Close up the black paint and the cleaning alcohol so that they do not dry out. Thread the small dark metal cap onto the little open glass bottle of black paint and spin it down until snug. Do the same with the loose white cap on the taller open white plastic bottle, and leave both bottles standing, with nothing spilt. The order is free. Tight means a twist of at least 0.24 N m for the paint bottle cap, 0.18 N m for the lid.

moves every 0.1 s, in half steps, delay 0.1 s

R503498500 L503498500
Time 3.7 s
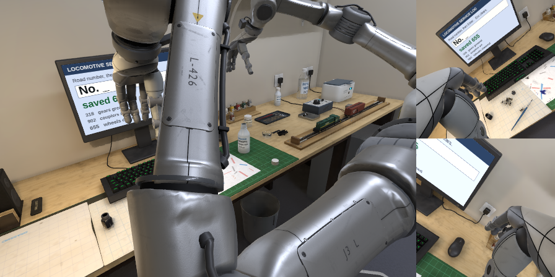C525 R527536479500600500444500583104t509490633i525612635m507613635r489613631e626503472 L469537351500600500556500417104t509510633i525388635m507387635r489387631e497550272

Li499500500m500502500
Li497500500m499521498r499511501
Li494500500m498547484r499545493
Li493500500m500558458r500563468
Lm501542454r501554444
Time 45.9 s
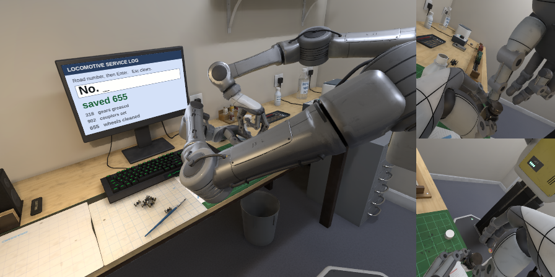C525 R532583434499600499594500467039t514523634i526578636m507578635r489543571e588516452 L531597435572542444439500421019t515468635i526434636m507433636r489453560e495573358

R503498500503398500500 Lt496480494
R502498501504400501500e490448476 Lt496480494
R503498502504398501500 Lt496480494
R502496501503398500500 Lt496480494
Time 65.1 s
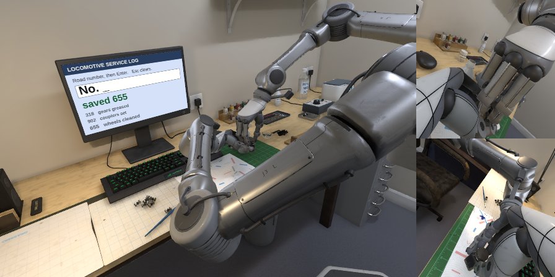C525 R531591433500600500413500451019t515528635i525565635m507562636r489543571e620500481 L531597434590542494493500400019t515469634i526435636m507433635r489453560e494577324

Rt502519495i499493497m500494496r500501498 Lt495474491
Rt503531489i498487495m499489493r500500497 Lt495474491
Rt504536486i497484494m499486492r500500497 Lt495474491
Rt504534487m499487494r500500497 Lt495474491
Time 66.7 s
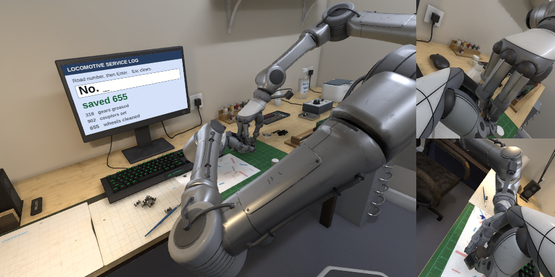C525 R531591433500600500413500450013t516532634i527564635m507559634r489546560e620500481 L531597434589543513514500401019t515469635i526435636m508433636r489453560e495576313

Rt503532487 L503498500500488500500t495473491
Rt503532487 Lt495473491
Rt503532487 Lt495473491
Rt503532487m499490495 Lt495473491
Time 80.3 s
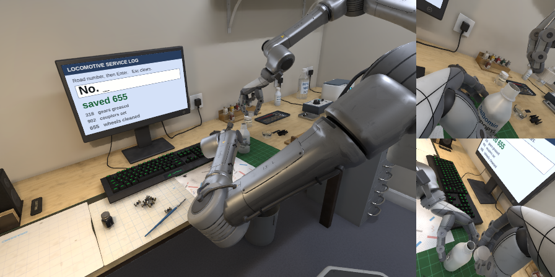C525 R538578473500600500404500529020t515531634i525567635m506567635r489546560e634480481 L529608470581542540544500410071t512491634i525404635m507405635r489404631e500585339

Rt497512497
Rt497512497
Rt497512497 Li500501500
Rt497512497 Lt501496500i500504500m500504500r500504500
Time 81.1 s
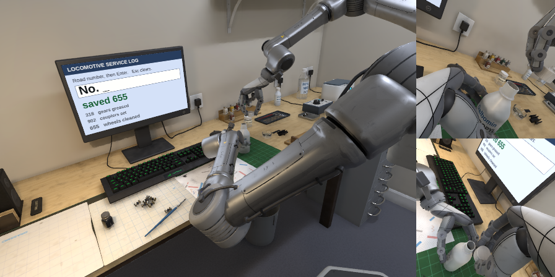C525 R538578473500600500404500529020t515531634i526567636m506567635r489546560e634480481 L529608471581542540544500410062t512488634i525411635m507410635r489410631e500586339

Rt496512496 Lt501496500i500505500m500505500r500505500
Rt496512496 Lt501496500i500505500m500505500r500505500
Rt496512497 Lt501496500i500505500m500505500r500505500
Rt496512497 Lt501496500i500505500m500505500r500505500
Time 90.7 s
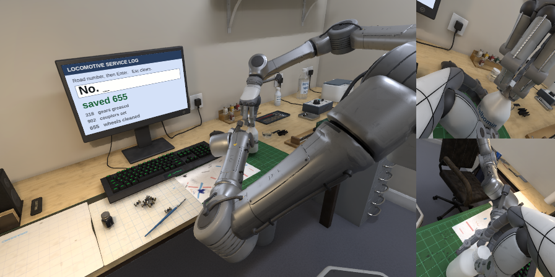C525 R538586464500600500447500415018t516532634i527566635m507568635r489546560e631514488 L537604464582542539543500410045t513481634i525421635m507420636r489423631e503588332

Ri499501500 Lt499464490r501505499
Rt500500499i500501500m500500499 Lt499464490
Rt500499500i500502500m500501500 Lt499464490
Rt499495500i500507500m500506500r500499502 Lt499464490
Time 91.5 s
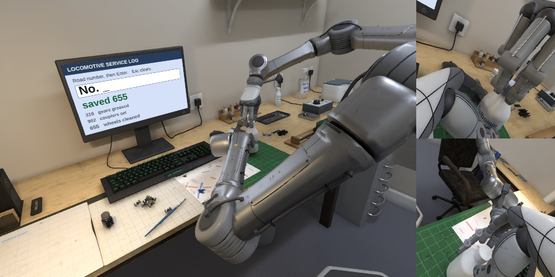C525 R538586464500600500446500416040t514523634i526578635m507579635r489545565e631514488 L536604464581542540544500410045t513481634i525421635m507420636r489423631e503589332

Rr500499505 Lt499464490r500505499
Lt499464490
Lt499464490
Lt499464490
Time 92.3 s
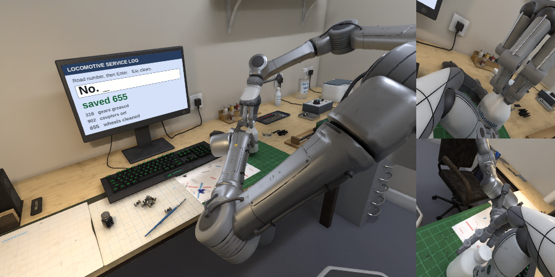C525 R538586464500600500446500416041t514522634i526580635m507580635r489544571e631513488 L537604464581542540544500410045t513481634i525421635m507420636r489423631e503589332

R510458500 Lt499464490
R518446503 Lt499464490
R537438507 L502498501t499464490
R559438514 L496498505t499464490
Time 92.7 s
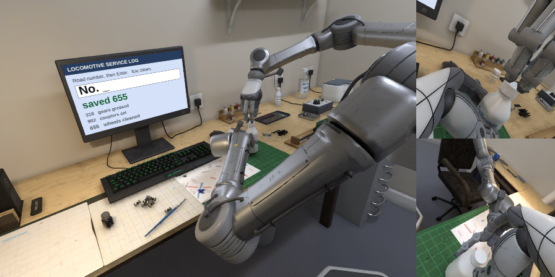C525 R540577465500600500446500416045t514520634i526582635m507582635r489544571e636507489 L536604464581542540544500410045t513481634i525421635m507420636r489423631e503589332

R577442517500500500500 L490498510t499464490
R583446519 L484500515t499464490
R581450517 L480500520t499464490
R573456516 L477502521t499464490
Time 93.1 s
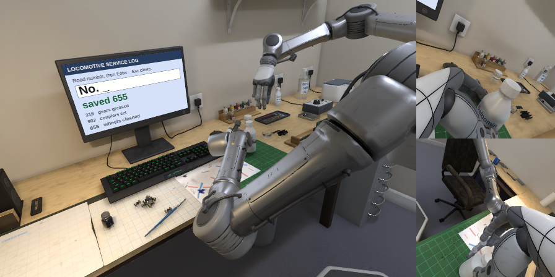C525 R553567468499600500446500416045t514520634i526582635m507582635r489544571e648500492 L534605466581542540544500410045t513481634i525421635m507420636r489423631e502588334

R558464512 L480504517t499464490
R541474508 L485508511t499464490
R525486503 L491508506t499464490
L497510500t499464490
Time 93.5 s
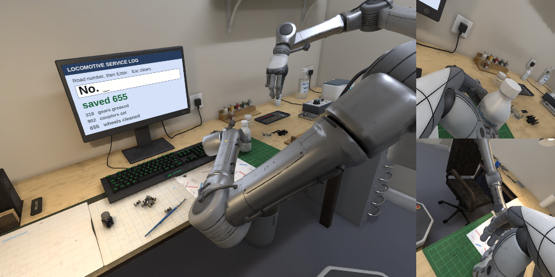C525 R566559471499600500446500416045t514520634i526582635m507582635r489544571e661495493 L530606470581542540544500410045t513481634i525421635m507420636r489423631e500585338

R503498500 L500508500t499464490
L503506500t499464490
Lt499464490
Lt499464490
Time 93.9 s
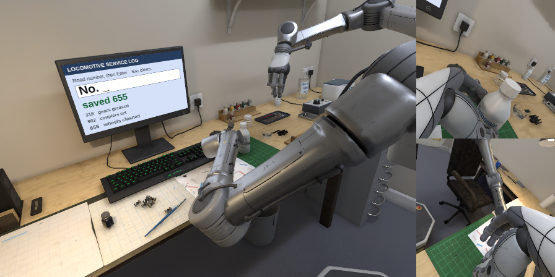C525 R567559471500600500446500416045t514520634i526582635m507582635r489544571e661495493 L529608471581542540544500410045t513481634i525421635m507420636r489423631e500585339

Lt499464490
Lt499464490
Lt499464490
Lt499464490
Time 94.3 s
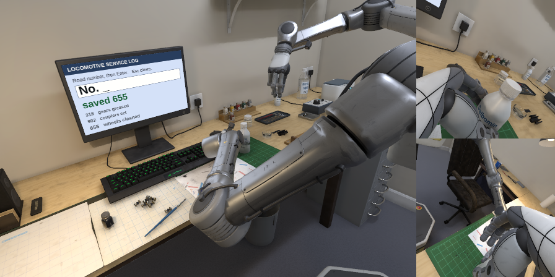C525 R567559471500600500446500416045t514520634i526582635m507582635r489544571e661495493 L529608471581542540544500410045t513481634i525421635m507420636r489423631e500585339

Lt499464490
R501498496 Lt499464490
Lt499464490
Lt499464490
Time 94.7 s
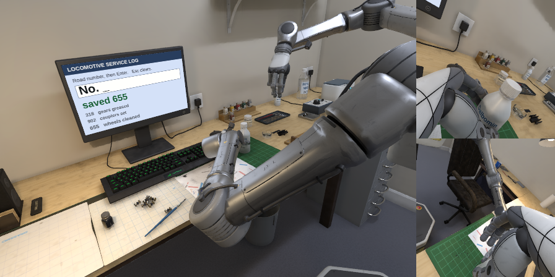C525 R567559471500600500446500416045t514520634i526582635m507582635r489544571e661495493 L529608471581542540544500410045t513481634i525421635m507420636r489423631e500585339

Lt499464490
Lt499464490
Lt499476495i499513497m500507498r500503500
Lt500494500i500503500m500502500r500501500
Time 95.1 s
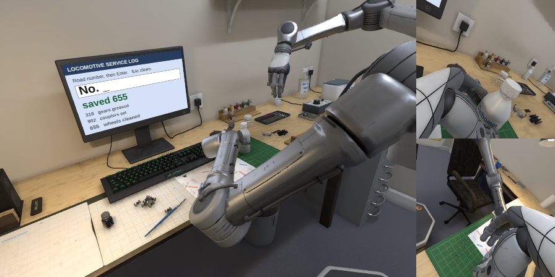C525 R566559471500600500446500416045t514520634i526582635m507582635r489544571e661495493 L529608471581542540544500410045t513481634i525421635m507420636r489423631e500585339

Lt500501500i500499500m500499500r500499500
hold
Li500499500m500499500r500499500
Lt500500499i500499500m500499500r500499500
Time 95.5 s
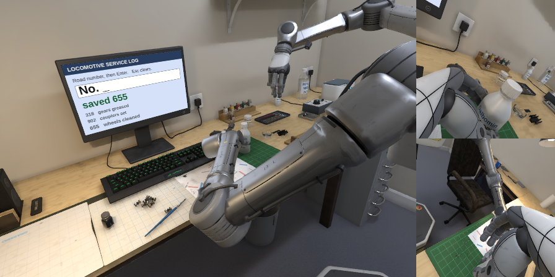C525 R566559471500600500446500416045t514520634i526582635m507582635r489544571e661495493 L529608471581542540544500410049t513484634i525419636m507418636r489422632e500585339

Lt500503500i500496500m500496500r500496500
L501498498t499506499i499493499m500493499r500491500
Lt499507500i499491499m500491499r500488500
Lt499507500i500490500m500491500r500488500
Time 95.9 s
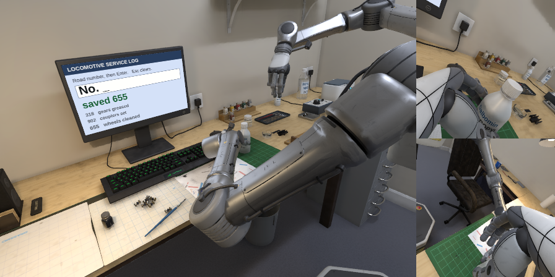C525 R566559471500600500446500416045t514520634i526582635m507582635r489544571e661495493 L529608471581542540544500410055t513486634i525415636m507414636r489418632e500585338

Lt499507500i500490500m500490500r500488500
Lt499509500i500490500m500490500r500489500
Li500493500
hold
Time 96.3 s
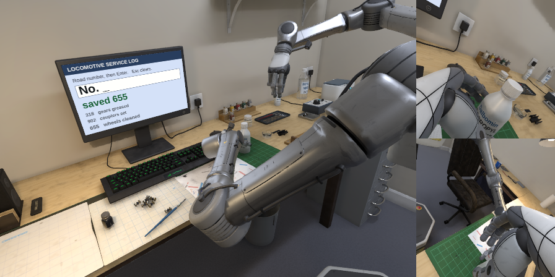C525 R566559471500600500446500416045t514520634i526582635m507582635r489544571e661495493 L529608470581542540544500410080t511497634i525401635m507400635r489401632e500585338

hold
hold
hold
hold
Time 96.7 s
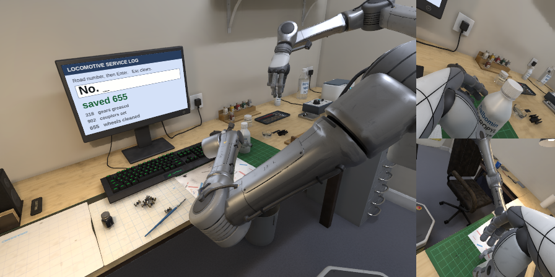C525 R566559471500600500446500416045t514520634i526582635m507582635r489544571e661495493 L529608471581542540544500410085t510500634i525399635m507398635r489399632e500585338

hold
hold
hold
hold
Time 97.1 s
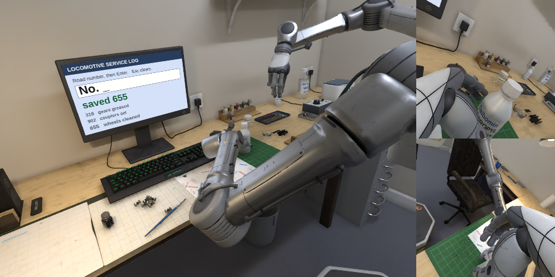C525 R566559471500600500446500416045t514520634i526582635m507582635r489544571e661495493 L529608471581542540544500410085t510500634i525399635m507398635r489399632e500585338

hold
hold
L500496497
L492492494
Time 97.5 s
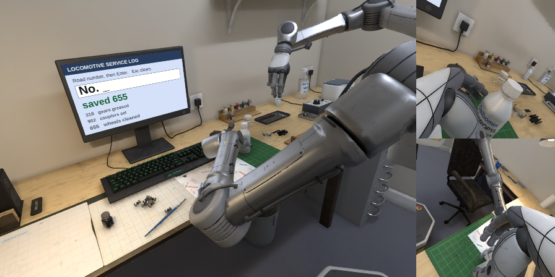C525 R566559471500600500446500416045t514520634i526582635m507582635r489544571e661495493 L529608470581542540544500410085t510500634i525399635m507398635r489399632e500585338

L479484487
L463472480
L452460475
R501498498 L447446474
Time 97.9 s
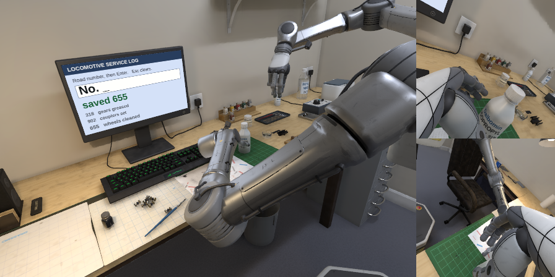C525 R566559471500600500446500416045t514520634i526582635m507582635r489544571e661495493 L523604468581542540544500410085t510500634i525399635m507398635r489399632e496580335

L450432473
L453418476
L459418478e466446485
Re494496498 L470436483
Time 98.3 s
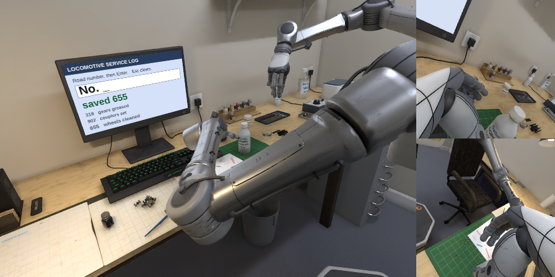C525 R566559471500600500446500416045t514520634i526582635m507582635r489544571e661495493 L514592463581542540544501410085t510500634i525399635m507398635r489399632e490572331

L483456490
L494478495
hold
hold
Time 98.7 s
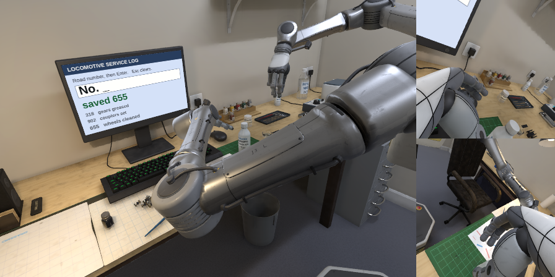C525 R566559471500600500446500416045t514520634i526582635m507582635r489544571e661494492 L509583460581542540544500410085t510500634i525399635m507398635r489399632e487566329

hold
hold
hold
hold
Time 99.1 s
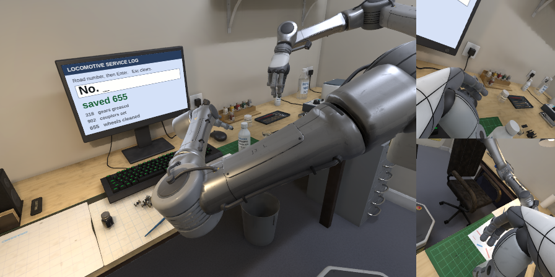C525 R566559471500600500446500416045t514520634i526582635m507582635r489544571e661494492 L509583461581542540544500410085t510500634i525399635m507398635r489399632e487566329

hold
hold
hold
hold
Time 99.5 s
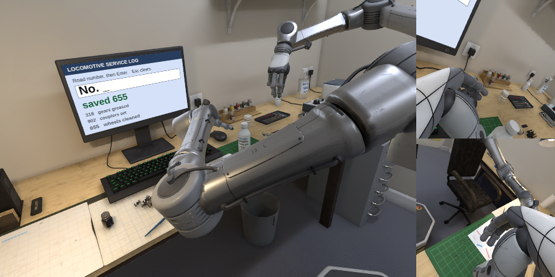C525 R566559471500600500446500416045t514520634i526582635m507582635r489544571e661494492 L509583461581542540544500410085t510500634i525399635m507398635r489399632e487566329

hold
hold
hold
hold
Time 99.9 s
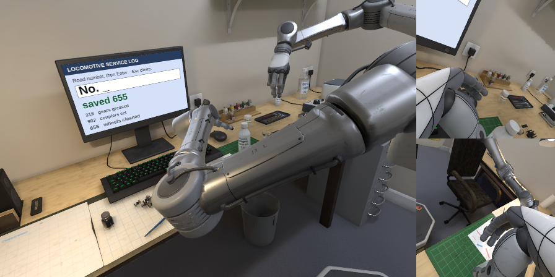C525 R566559471500600500446500416045t514520634i526582635m507582635r489544571e661494492 L509583461581542540544500410085t510500634i525399635m507398635r489399632e487566329

hold
hold
hold
hold
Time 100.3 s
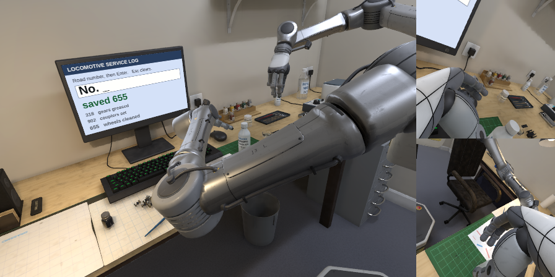C525 R566559471500600500446500416045t514520634i526582635m507582635r489544571e661494492 L509583461581542540544500410085t510500634i525399635m507398635r489399632e487566329

done
